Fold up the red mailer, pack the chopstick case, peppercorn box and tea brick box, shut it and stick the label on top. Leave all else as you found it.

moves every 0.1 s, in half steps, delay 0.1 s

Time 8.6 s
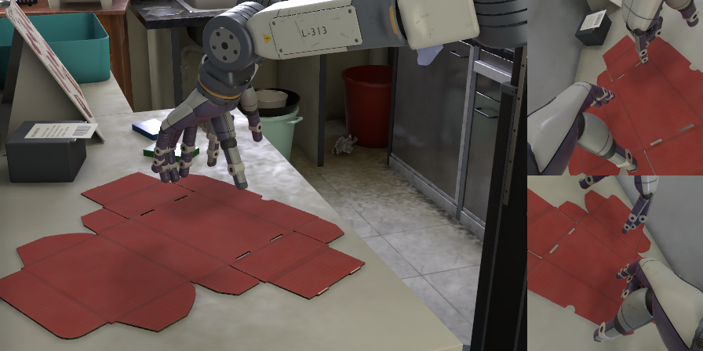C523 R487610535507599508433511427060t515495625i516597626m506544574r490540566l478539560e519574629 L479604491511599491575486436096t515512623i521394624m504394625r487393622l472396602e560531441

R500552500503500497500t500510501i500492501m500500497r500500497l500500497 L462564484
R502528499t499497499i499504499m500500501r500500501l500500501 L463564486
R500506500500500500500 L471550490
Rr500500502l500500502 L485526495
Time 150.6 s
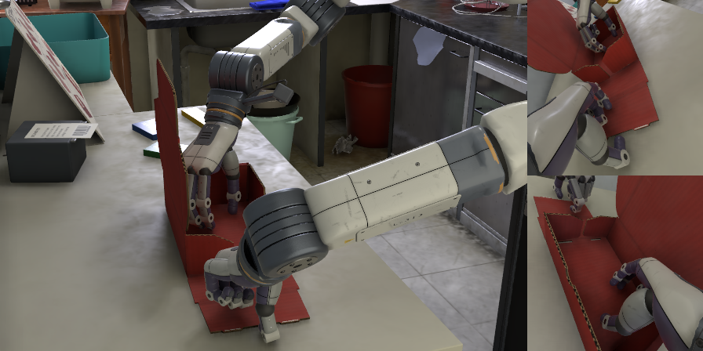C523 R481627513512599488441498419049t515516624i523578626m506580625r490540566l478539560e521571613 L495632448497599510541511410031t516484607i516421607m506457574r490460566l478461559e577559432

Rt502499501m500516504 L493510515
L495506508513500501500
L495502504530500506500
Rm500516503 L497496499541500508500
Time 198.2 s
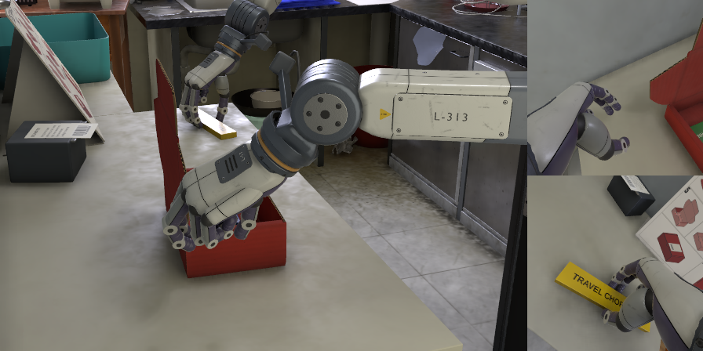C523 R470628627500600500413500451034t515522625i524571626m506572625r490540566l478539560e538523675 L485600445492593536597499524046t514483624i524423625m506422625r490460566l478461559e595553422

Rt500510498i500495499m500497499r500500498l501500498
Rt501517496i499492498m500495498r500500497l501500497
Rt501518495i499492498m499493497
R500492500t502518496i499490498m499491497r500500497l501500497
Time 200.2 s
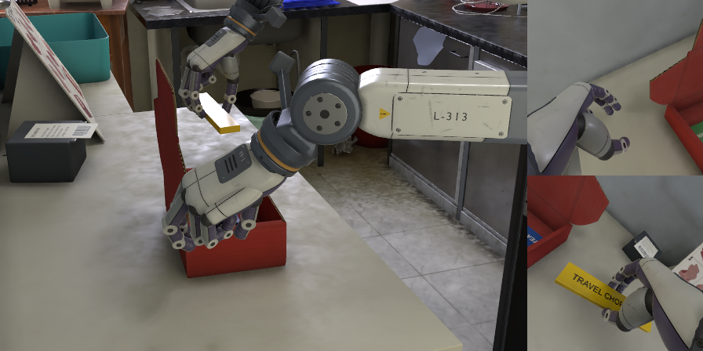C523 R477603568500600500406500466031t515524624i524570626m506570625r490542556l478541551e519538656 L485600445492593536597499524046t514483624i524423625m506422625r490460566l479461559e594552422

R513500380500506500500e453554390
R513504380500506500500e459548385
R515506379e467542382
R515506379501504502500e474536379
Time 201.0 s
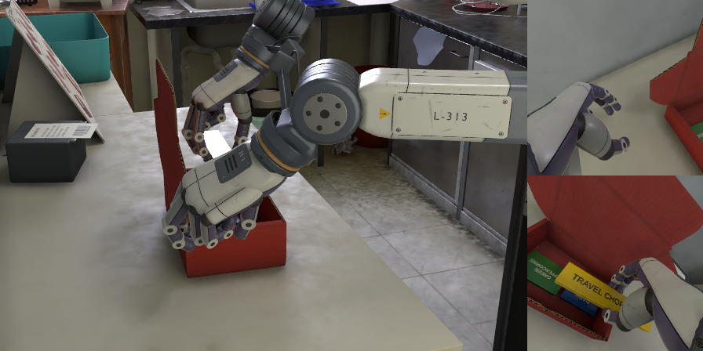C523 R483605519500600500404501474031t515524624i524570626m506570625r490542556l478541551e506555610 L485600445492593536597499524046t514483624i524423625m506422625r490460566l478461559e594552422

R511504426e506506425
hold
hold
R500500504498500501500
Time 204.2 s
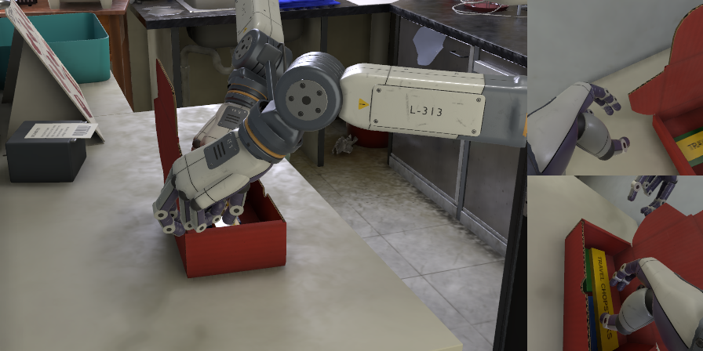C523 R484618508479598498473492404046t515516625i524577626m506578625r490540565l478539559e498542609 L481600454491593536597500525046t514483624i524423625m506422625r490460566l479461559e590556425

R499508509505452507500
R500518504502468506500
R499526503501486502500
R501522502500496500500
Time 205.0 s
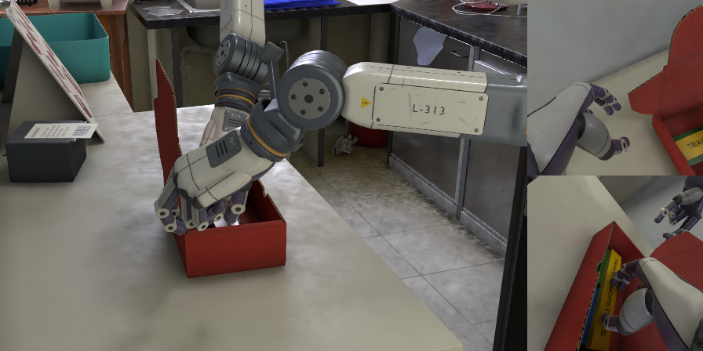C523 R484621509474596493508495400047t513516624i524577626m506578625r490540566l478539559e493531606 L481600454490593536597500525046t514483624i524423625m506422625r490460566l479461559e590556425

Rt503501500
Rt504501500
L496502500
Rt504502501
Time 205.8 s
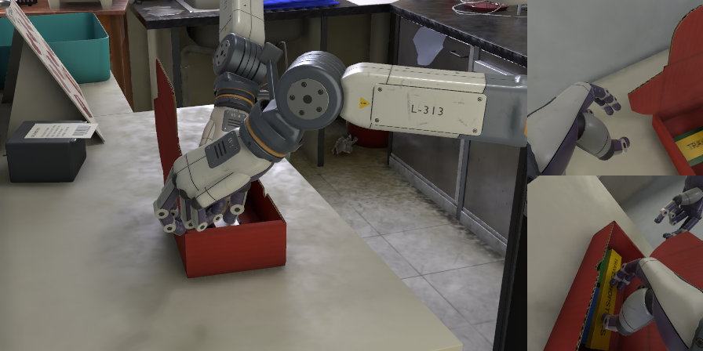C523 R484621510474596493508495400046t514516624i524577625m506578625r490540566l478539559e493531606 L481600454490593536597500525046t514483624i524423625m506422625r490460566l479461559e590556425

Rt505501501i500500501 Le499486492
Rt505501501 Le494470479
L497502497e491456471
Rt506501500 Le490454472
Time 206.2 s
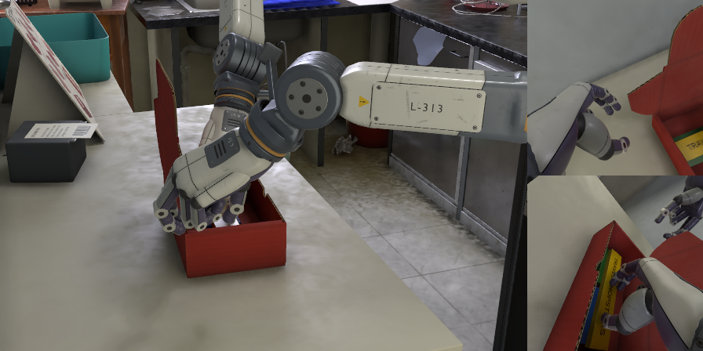C523 R483621510474596494508496400046t514516625i524577626m506578625r490540566l478539559e493531606 L481600454490593536597500525046t514483624i524423625m506422625r490460566l479461559e590554424

Le490454474
Le489456476
Le488456479
Ri500501500 Le487456481
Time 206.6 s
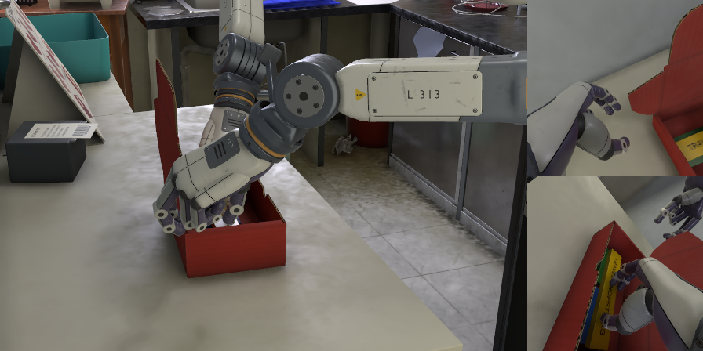C523 R483621510474596494508496400046t514516624i524577626m506578625r490540566l478539559e493531606 L481600454490593536597500525046t514483624i524423625m506422625r490460566l479461559e588545418

L496502512e486472490
L493502539e482496503
Rt506501501 L502504552
L522502543
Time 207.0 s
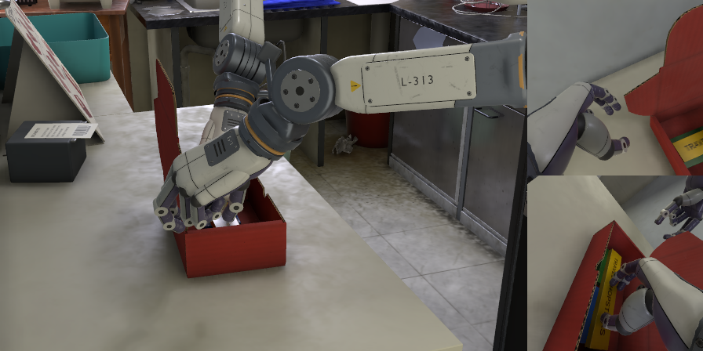C523 R483621510474596494508496400046t514516624i524577625m506578625r490540566l478539559e493531606 L481600456490593536597500525046t514483624i524423625m506422625r490460566l479461559e585539416

Rt507501501 L540502532499500503500
L547502536497496510500
L541504547498496522500
Rt506501500 L530506559494500536500
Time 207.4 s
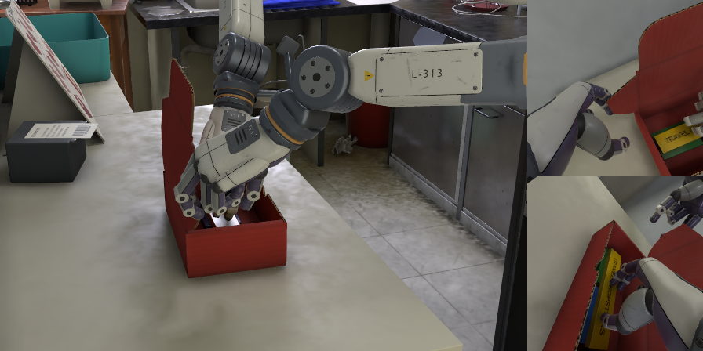C523 R483621510474596494508496400046t515516625i524578626m506578625r490540566l478539559e493531606 L486600464489593535597502525047t514483624i524421626m506422625r490460566l479461559e589541416

L513508563493500545500i500505499
L499510560493494550500
Ri500499500 L486510554494486551500i501505499e551610581
Rt506502500 L479510548492480552500i502504500e550616605
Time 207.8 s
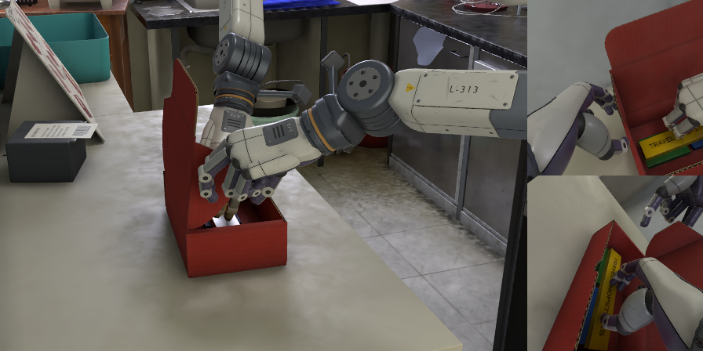C523 R483621509474596494508496400047t515516624i524578625m506578625r490540566l478539559e493531606 L489601476461587529591531528047t514483624i522422625m506422625r490460566l479461559e599555423

L476512543491476550500e545616628
L471514536492472548500i502500501e540608647
Rt506502500 L466514530494472541500
R501518502 L463514520493474528500i501497501
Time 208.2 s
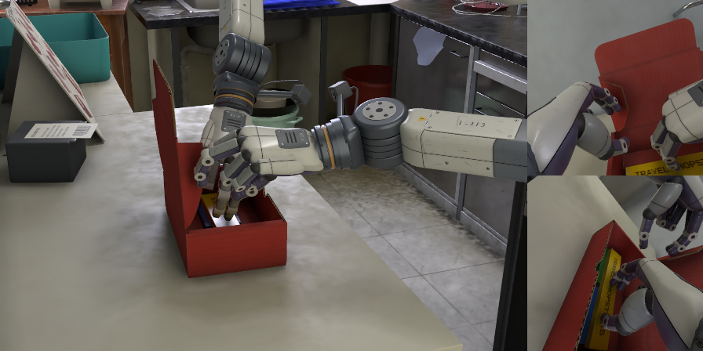C523 R483621510474596494508496400047t515516624i524578626m506578625r490540566l478539559e493531606 L484602484430570516569561538044t514483624i524427625m506422625r490460566l479461559e608576446

L457512512494478519500i501496501
L455510506495480517500
L472506504499488509500i500496500e481516546
L513502501503508490500i500496500e522500502
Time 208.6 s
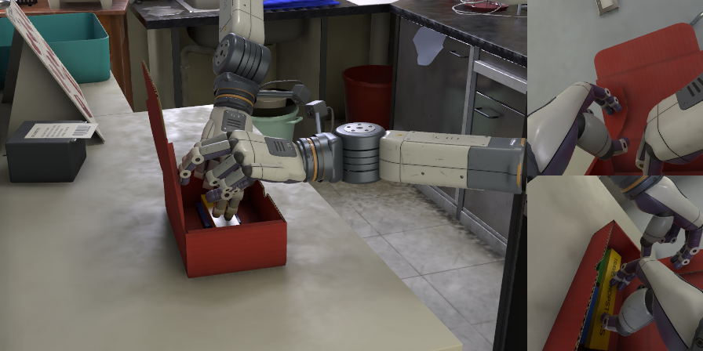C523 R483621510474596494508495400047t515516624i524578626m506578625r490540566l478539559e493531606 L476603486418557501552573545045t514483624i525425626m506422625r490460566l479461559e604585465

Rt506503501 L549496495505524475500i500495500e549478443
L563490485506532466500e542452388
Ri500498499 L560488478508532463500e517428357
Rt507502501 L555490469509530460500e499404347
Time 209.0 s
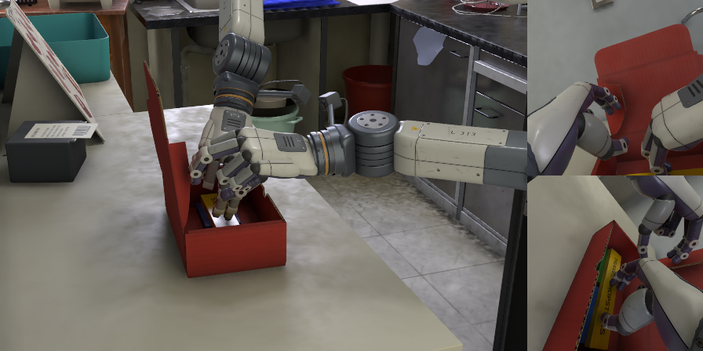C523 R483621510474596494508496400046t515517624i524577626m506578625r490540566l478539559e493531606 L484602486426567512565564541047t514483624i524421626m506422625r490460566l479461559e611582457

Ri500500499 L554490455507526457500i499500500
Ri500501500 L553490436507520455500i499501500
Rt507502500i500501501 L546492434504514460500i500502500
Ri500501501 L524496457i500502500
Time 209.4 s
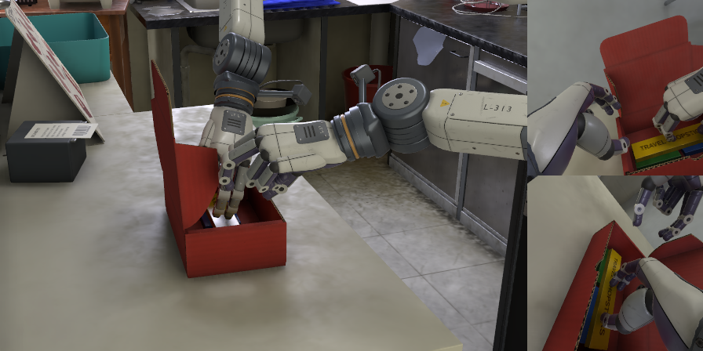C523 R483621510474596494508496400045t515517625i524576624m506578625r490540566l478539559e493531605 L496600478451583527586541530047t514483624i524421626m506422625r490460566l479461559e610561428

L506500483501502491500
hold
hold
hold
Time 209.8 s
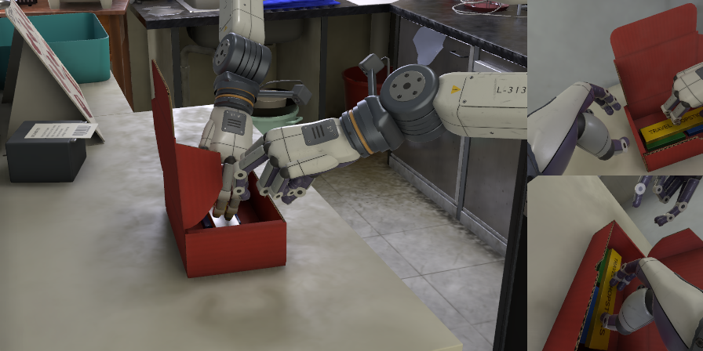C523 R483621510474596494508496400046t515517625i524577625m506578625r490540566l478539559e493531605 L500600473460587529590532528046t514483624i524423626m506422625r490460566l479461559e610552421

R500478506 L505504507497522492500
R499442515498504494500 L511508517494544485500
R490424529494518489500t501500500 L513506523494554483500
R488440549492534484500t495498500e507482572 L513506525492552484500
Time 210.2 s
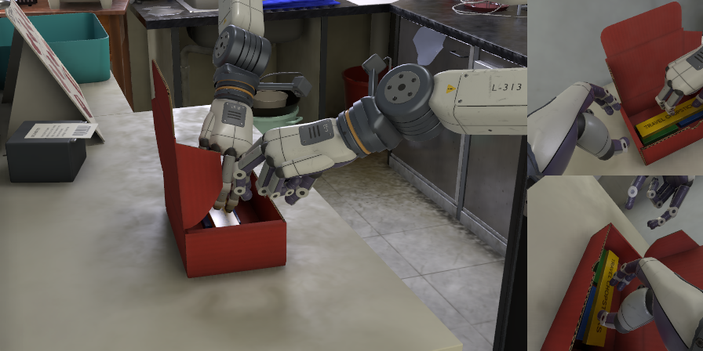C523 R483616511475597494507496400044t521518625i524577625m506578625r490540566l478539559e492527608 L501601475469589533595528514046t514483624i524423626m506422625r490460566l479461559e607546417

R483460568489548476500t494498500 L510504528487550488500
R477474577487556471500 L502506533481548494500
R472482581488562468500 L491510540474544503500
R472484579488562468500 L484512544467542510500
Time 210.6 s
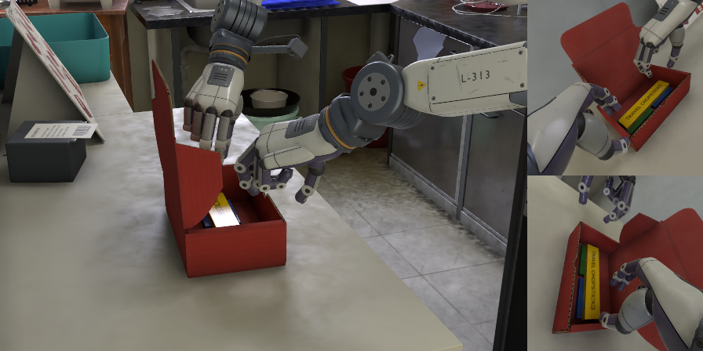C523 R480606523488599493477490403046t516517625i524577625m506578625r490540566l478539559e495526625 L504602481488594532596520479046t514483624i524423626m506422625r490460566l479461559e595534413

R474484580489562470500 L481512547463540516500
R474484580489560470500 L478512549462538518500
R472484574487560471500e535498560 L476514550462538518500e437512526
R464486564486560473500 L472518546462540518500e431506528
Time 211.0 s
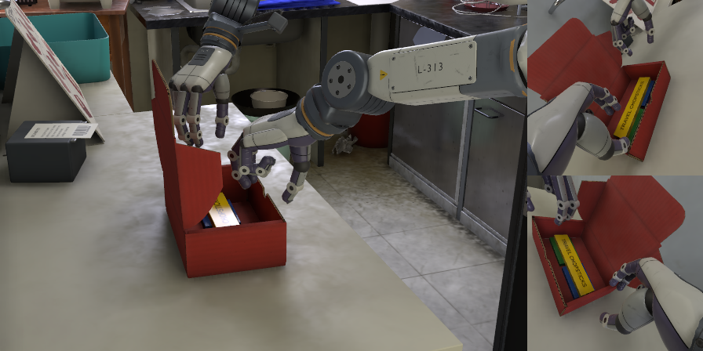C523 R475603539506599486436493423046t515516625i524577625m506578625r490540566l478539559e503529641 L500605489486598512584519448046t514483624i524423626m506422625r490460566l479461559e583536415

R453492541486556480500 L465532539468544516500e423494529
R441496520486552484500 L461546532472550510500e412478533
R436498500486548490500 L456556520480552503500e399458539
R435500492487544494500 L455560512487550499500e383434554
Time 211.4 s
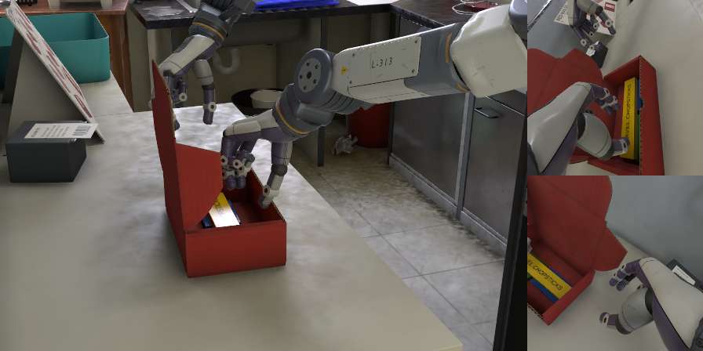C523 R468601547513596474413498450046t515516625i524577625m506578625r490540566l478539559e507530647 L494609496477597496565512425046t514483624i524423626m506422625r490460566l479461559e567535421

R455502493490532495500 L465554502491534499500e407444549
R478500498 L478542498e449476534
L497530499
L505518496
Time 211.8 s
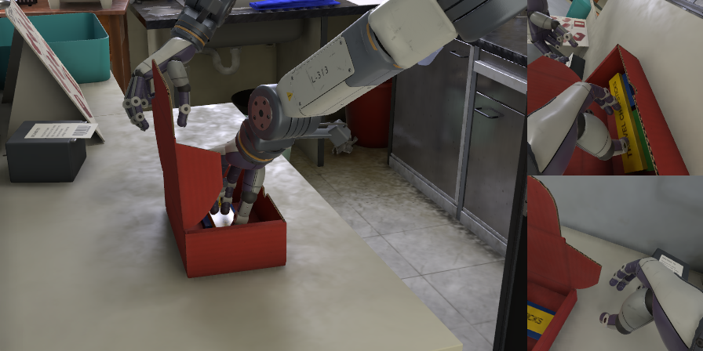C523 R457601546510592463403501475046t515516625i524577625m506578625r490540566l478539559e507534644 L485621498475597494541505409047t514484624i524423625m506422625r490460566l479461559e549525430

Lt501499501
Lt502500501
hold
R497502499 Lt503500501i501500500
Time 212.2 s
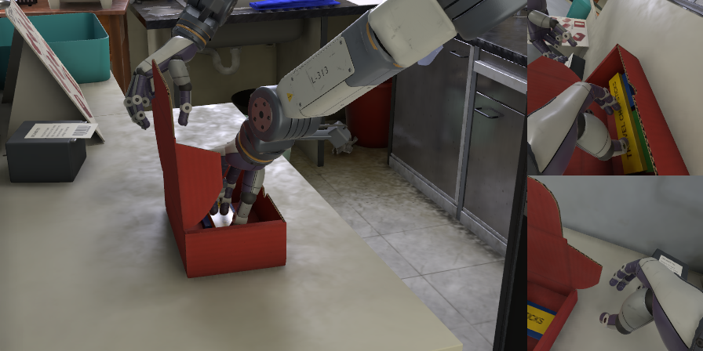C523 R458600546509593463403500475046t515516625i524577625m506578625r490540566l478539559e507534644 L486621498475597494541505409047t514484624i523422625m506422625r490460566l479461559e549526430

Li501500500
R494502496
hold
hold
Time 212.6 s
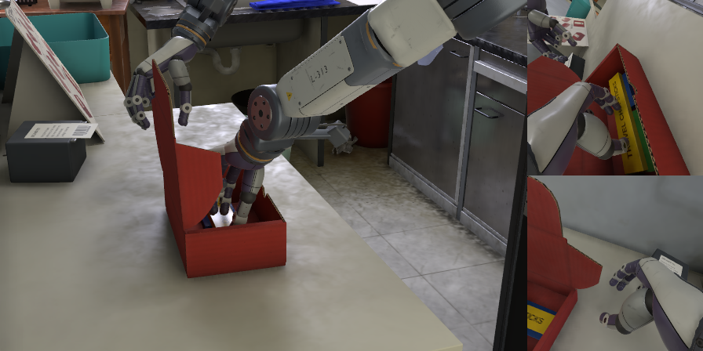C523 R458600546509593463403500475046t515516625i524577625m506578625r490540566l478539559e507534644 L486621498475597493541504409046t514483624i524422625m506422625r490460566l479461559e549526430

hold
R507502474 Lt503500500
R518502451 Li500501500
R535502455
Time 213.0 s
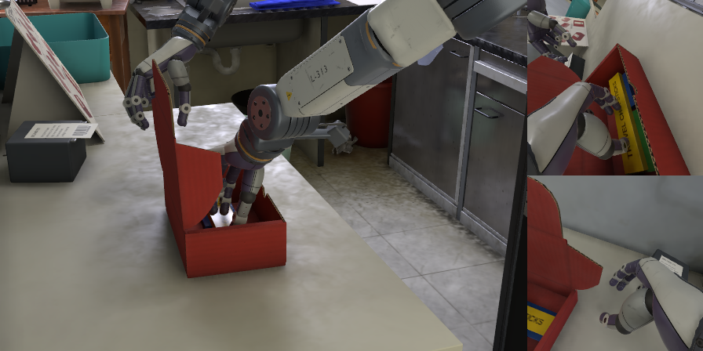C523 R458600544509593463403500475046t515516625i524577625m506578625r490540566l478539559e506535643 L485621498475597493541504409047t514484624i524422625m506422625r490460566l479461559e549526430

R543500478501502502500 Lt504500501
R553500489500504506500
R558500485497504514500 Lt504500501
R557504468493500526500e525544497
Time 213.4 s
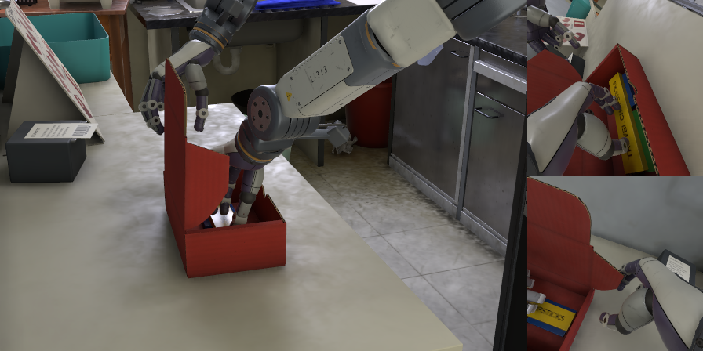C523 R466600538507593463403498477047t515516625i524579626m506578625r490540566l478539559e507539641 L485621498475597493541504409047t514484624i524423625m506422625r490460566l479461559e549525430

R549506454489498538500i500496500e529558487
R535508444486504548500e535576472
R520510446483512551500i501494500 Lt505499500
R508510446483518551500i502495499 L505520496502500499500
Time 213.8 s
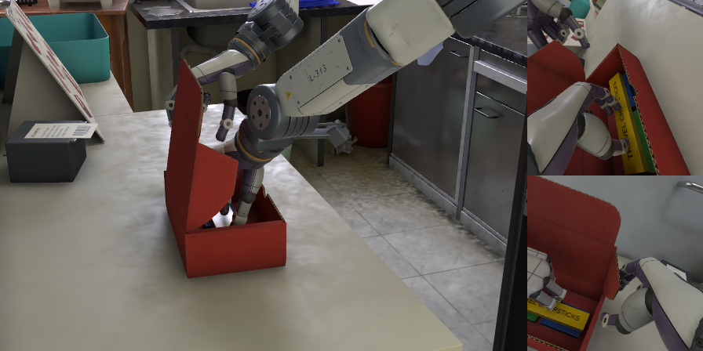C523 R474600533488590459405478478048t515516625i522580626m506578625r490540566l478539559e513550639 L485621498475597493541504409047t514484625i524423625m506422625r490460566l479461559e549525430

R501514446484520549500i502496499 Lt505498500i500499500
R493514447485526546500e537574420
R486514450486528543500i502501500e531564410
R478512457490526536500e522546415
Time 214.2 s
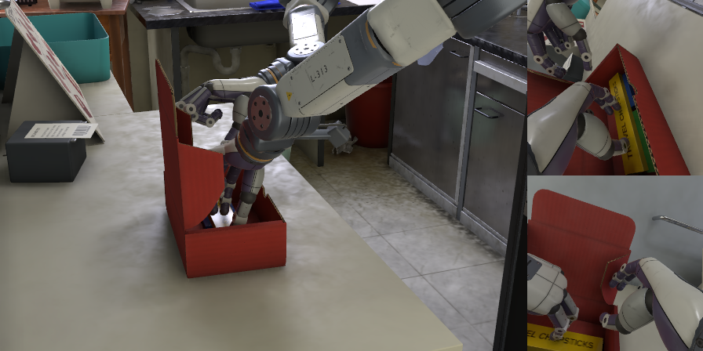C523 R474602522450573453418442498044t515516625i523573625m506578625r490540566l478539559e522567627 L486621498474596493541504409047t514484624i524423625m506422625r490460566l479461559e549525430

R470512466495522525500i501503501 Lt506499501
R464510471496520518500i501504501
R468508478497516514500i500505501
R499502496501500497500
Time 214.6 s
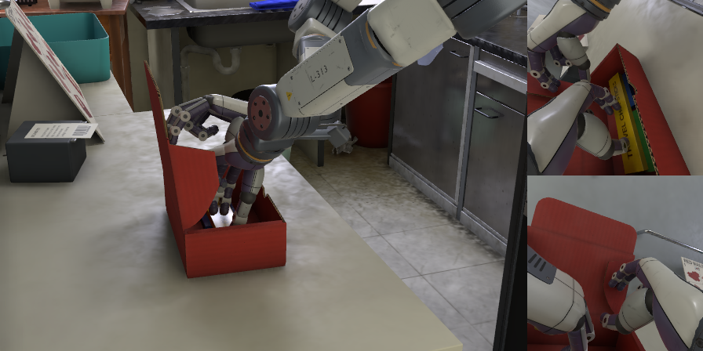C523 R469603515430558459432428514045t515516625i525574625m506578625r490540566l478539559e525574612 L485621498474596493541504409047t514484624i524422625m506422625r490460566l479461559e549525430

R535498519507480478500i500505501
R551492539509470467500e487468599
R548490548509468462500e483454602
R537488553511470460500e479442599 Li500501501
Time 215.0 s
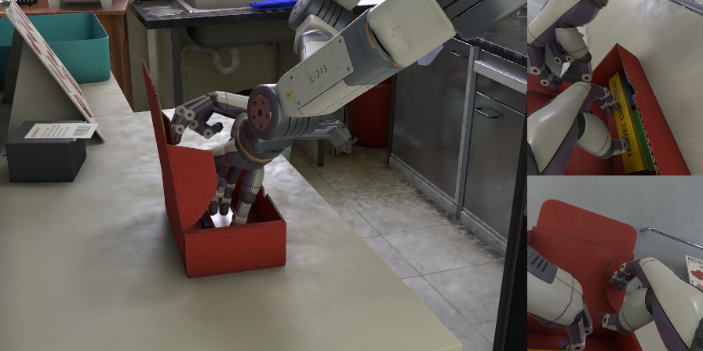C523 R474602518439565456425434506047t515516625i524579626m506578625r490540566l478539559e525572619 L485621498475596492541504409046t515483625i524422625m506422625r490460566l479461559e549525430

R530486557513472459500i499500500e478432596
R521486573514478458500e480422597 Lt506499500
R513488581513484461500i499499499e485418591
R504492558509490473500i500498499e493442560
